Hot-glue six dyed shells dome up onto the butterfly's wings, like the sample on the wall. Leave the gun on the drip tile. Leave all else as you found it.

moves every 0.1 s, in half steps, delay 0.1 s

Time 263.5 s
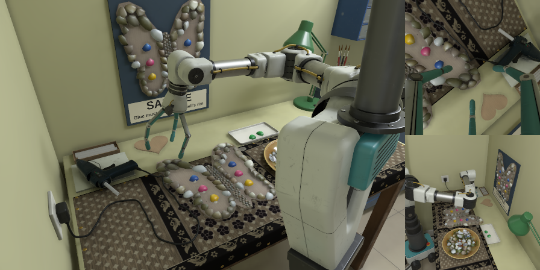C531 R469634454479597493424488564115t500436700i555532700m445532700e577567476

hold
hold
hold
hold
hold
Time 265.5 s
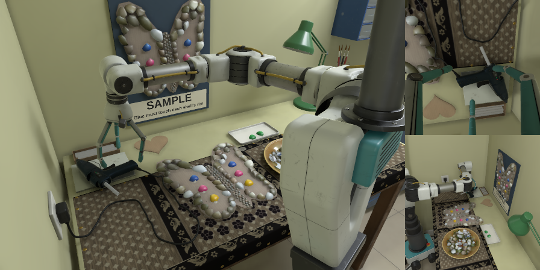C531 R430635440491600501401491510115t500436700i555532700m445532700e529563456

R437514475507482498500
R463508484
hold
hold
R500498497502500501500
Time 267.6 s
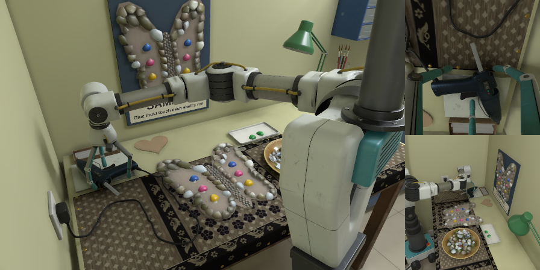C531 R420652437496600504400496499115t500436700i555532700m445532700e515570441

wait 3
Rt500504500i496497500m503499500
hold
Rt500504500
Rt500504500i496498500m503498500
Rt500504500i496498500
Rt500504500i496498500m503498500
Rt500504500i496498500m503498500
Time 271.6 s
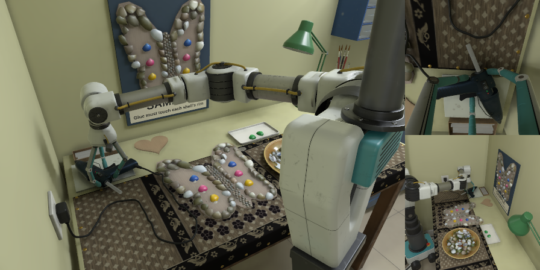C531 R420652437496600504400496498064t500483698i541523699m455525699e515570441

R501464498
R501444498
R501430498
R501426498t500510498i492494499m509495499
R501428498t500510499i492493499m507496499e499460502
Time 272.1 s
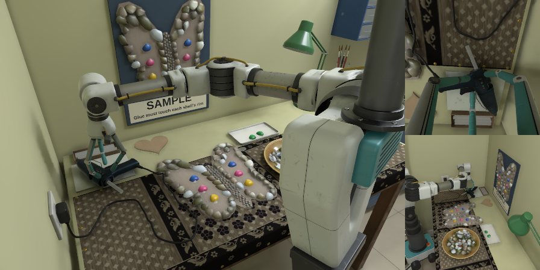C531 R420644437495600504400495499045t500488697i531521698m468519698e515567442

R501438496t500509499i493493499m506496499
R501452496t500495504i501499502m500500502
Rt500497503i499499502m501499502
Rt500500502m502499501
Rt500505500i496498500m504498500
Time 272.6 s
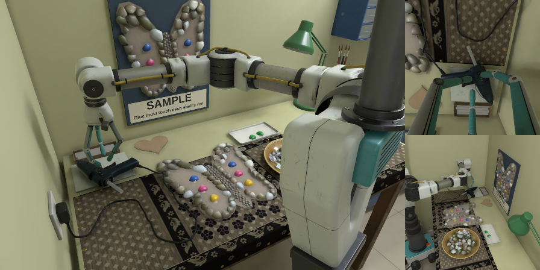C531 R420634437495600504400495499032t500493699i526515699m473515699e516561443

Rt500504500i496498500m504498500
Ri496498500m504498500
Ri496498500m504498500
Ri496498500m504498500
Ri496498500m504498500
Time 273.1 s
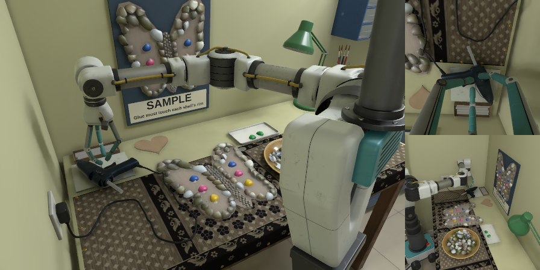C531 R420634437496600504400496499018t500498699i519511699m480512699e516560443

Ri496498500m504498500
Ri496498500m504498500
Ri496498500m504497500
Ri496498500m504497500
Ri496498500m504498500
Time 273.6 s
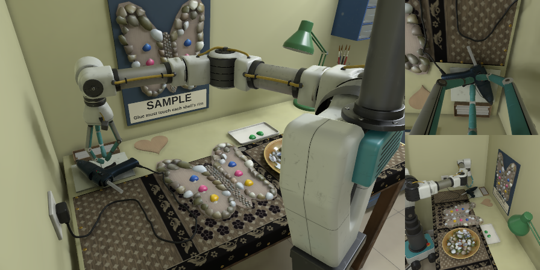C531 R420634437496600504400496499009t500498699i512508699m487508699e516560443

Ri496498500m504498500
R503502497t500488500i501500500m500500501
R507510498500498503500t500483500i507504500m494503500
R508516499500496506500t500481500i512507500m489506500
R510520501t500483500i514508500m486508500
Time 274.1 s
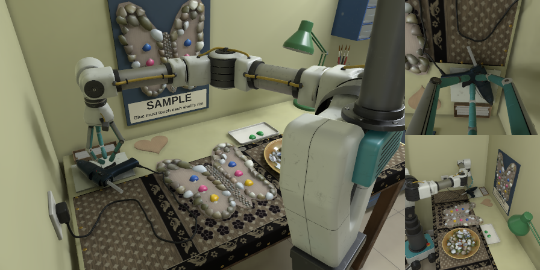C531 R421635437495600504400495498021t500483699i515509699m486508700e516561443

R508516499500498506500t500483500i515508500m485509500
R505508497500498503500t500484500i515508500m485509500
Rt500484500i515508500m485509500
Rt500484500i515509500m485508500
Rt500484500i515509500m485508500
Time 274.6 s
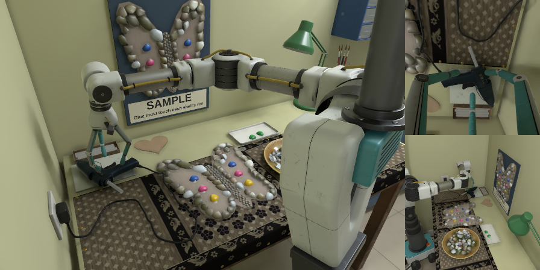C531 R422637437492600504400492496077t500455699i539522699m461523700e519563447

Rt500484500i514509500m486508500
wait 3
Ri501500500
hold
hold
R499514502500498500500
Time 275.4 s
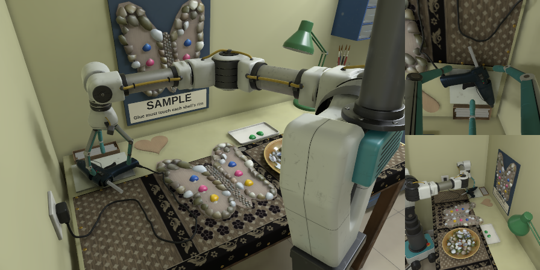C531 R422637437492600504400492496115t500436699i555532700m445532700e519563447

R496528507500496500500
R497546510500494500500
R495552512500492500500
R496552507
R500550503
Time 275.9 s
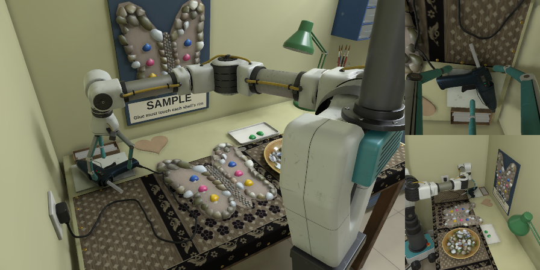C531 R421644439492600504401493493115t500436699i555532700m445532700e519566446

R500546500
R500538497
R500524497
hold
hold
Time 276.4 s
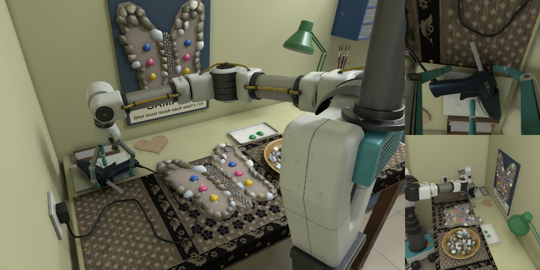C531 R421653440492600504401493492115t500436699i555532700m445532700e518571445

hold
Rt500503500i498499500m502499500
Rt500505500i496497500m503498500
Rt500505500i496497500m504498500
Rt500505500i496497500m504498500
Rt500505500i495498500m504498500
